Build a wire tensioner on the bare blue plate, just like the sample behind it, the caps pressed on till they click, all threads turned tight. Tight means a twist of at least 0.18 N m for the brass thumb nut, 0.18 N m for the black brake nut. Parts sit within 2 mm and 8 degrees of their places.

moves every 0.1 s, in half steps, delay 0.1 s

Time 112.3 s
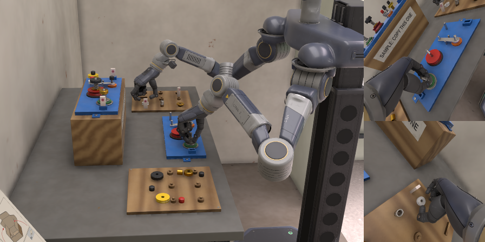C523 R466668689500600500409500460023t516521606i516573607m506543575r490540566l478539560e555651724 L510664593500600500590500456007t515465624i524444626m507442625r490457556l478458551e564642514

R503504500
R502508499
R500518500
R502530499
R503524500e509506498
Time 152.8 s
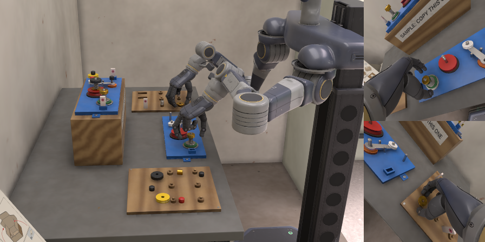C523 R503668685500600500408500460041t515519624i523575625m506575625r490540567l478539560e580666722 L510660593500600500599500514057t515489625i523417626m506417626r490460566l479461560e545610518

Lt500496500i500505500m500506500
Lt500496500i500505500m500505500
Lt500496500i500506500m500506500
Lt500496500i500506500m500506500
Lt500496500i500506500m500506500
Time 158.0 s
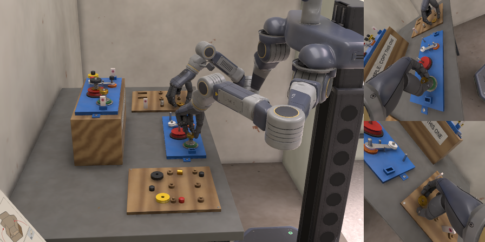C523 R503668685500600500408500460041t515519624i523575625m506575625r490540567l478539560e580665722 L512660594501600501555501416012t517468623i524446623m506436626r490457556l478459551e564614504

Li499501500m499522489
L502500499500500500500
Lm501523488
Lt494473488i499507497m505525487
hold
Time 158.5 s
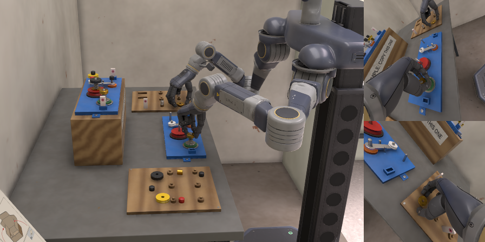C523 R503668685500600500408500460041t515519624i523575625m506575625r490540567l478539560e580665722 L513660595501600502555501416010t512467623i522449622m499436626r490457556l478459551e565615504

Lm502524488
L493498495i499501499m498519491
Lm497517492
Lt498475490
Lt498488496m499509497
Lt500501500m501500500
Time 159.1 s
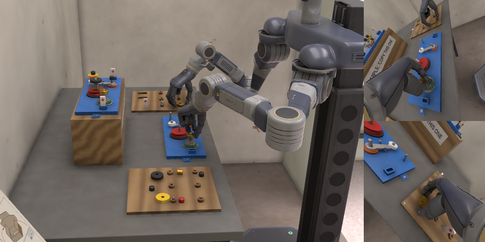C523 R503668685500600500408500460041t515519624i523575625m506575625r490540567l478539560e580665722 L513660595502600502554501416006t511467623i521455619m507437626r490457556l478459551e565615504

Lt500502500i501498501m501499500
Lt499502499i501497500m501498499
Lt498502499i501495501m500497499
Lt499508500i502485503m499492499r500502502l500501501
Lt500512501i502479505m499491500r500501504l500501503
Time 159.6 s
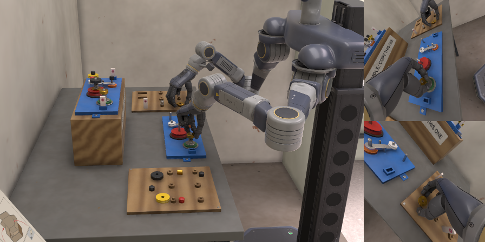C523 R503668685500600500408500460041t515519624i523575625m506575625r490540567l478539560e580665722 L513660595501600502555501416015t513472623i522451620m509433625r490457556l478459551e564614504

Lt502511501i502473504m498494500r500503504l501503504
Lt502504501i501483503r500501506l501501505
Lt502499500i500494501r500500504
Lt501498500i500502500r500500504l500500502
Li500502500l500500502
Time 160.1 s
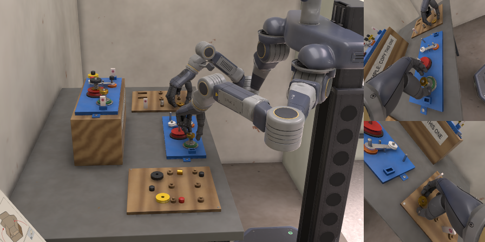C523 R503668685500600500408500460041t515519624i523575625m506575625r490540567l478539560e580665722 L512660594501600502555501416042t515481624i524424625m506426625r490459563l479461557e564614504

Lr500500502
Ll500500502
Lr500500501
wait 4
L502500499497500503500
hold
hold
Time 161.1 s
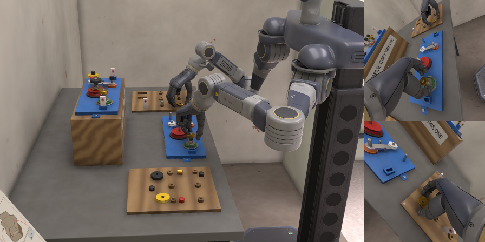C523 R503668685500600500408500460041t515519624i523575625m506575625r490540567l478539560e580665722 L512660594500600501555500416041t515481624i524425625m506426625r490460566l478461559e564614504

Rt500501500 L502496499
Rt500505500i500496500m500496500 L494486492
R501498502 L486474483
Rt500504500i500496500m500496500 L485466473
Rt500504500i500496500m500496500 L489466465498502501500
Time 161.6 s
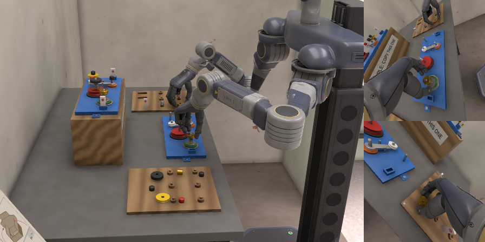C523 R503668685500600500408500460034t515522624i523572625m506572625r490540567l478539560e580665722 L510658592500600500555500416041t515481624i524425625m506426625r490460566l478461559e565613504

Ri500496500m500496500 L491476458498506507500e527494488
Rt500504500i500496500m500496500 L494488456496510514500
Rt500499500i500496500m500499500 L497496466497514521500
Rt500501500i501500500 L500498479495516525500
Rt500506499i500499500m500498500r500500499l501500499 L500498482494518526500
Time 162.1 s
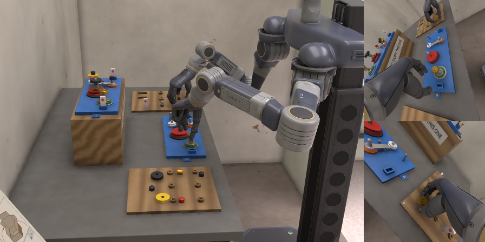C523 R503668685500600500408500460027t515525625i523567625m506568625r490540567l478539560e581665722 L507652582490599499548504413041t515481624i524425625m506426625r490460566l478461559e573614501

R503498500t501512498i499497499m500496499r500500497l501500497 L499500480494518526500
R502488499t501513497i499494499m500494498 L499502474495518528500
R502476496i499494498r500500497l501500497 L497502466493520529500e546528492
R502462480t501513497i499493498m500493498r500500497l501500497 L498502460494520526500e547530494
R500456460t501512497r500500497 L495502457494518526500e548538498
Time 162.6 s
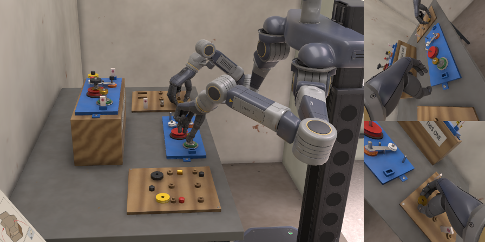C523 R503666684500600500408500460025t515527624i524567625m506567625r490540563l479539557e579664723 L505652575464593497530509405041t515481624i524425625m506426625r490460566l478461559e584621498

R500460432500494500500r500500497l500500498 L492504454495518528500e546540505
R500468408500488500500r500500497l500500498 L492504454495520528500
R499474396500486500500 L494504456494520526500
R499478393500486500500r500501498l500501498 L494504456494518526500
R499480393500488500500e416466466 L495504463495518528500
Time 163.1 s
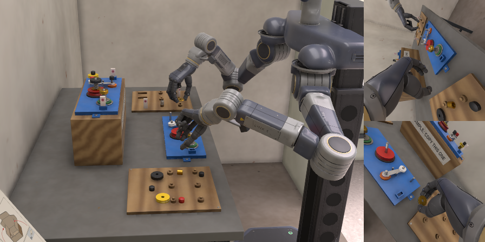C523 R502657667500600501411500455025t515527624i524566625m506567625r490540559l479539553e560656724 L503653564443582501512509401041t515481624i524425625m506426625r490460566l478461559e597632500

R500480395497490500500e420464458 L497504469495520528500
R499480396497490500500r499501499l500501499e425466448 L498502473492520528500
R499480396498488501500e427466439 L498504476492518528500
R500482398498486501500e436466434 L497504479494518526500
R499484403500484500500r500501499l500501499e446470436 L498506476495516522500
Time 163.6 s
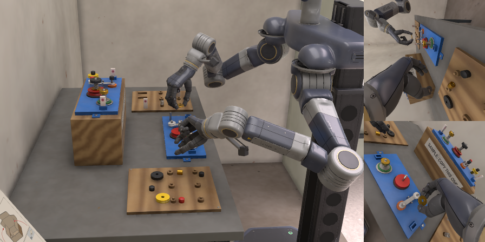C523 R501651635500600500417500444025t515527624i524566625m506567625r490541557l478541551e537646711 L500654554423563510490504401041t515481624i524425625m506426625r490460566l478461559e604644505

R498490415498488501500e459476440 L494510465496510514500
R500498429e473486450 L491516458498504507500
R501514455 L493524470
R500526479 L497528487
R503520495 L500518497
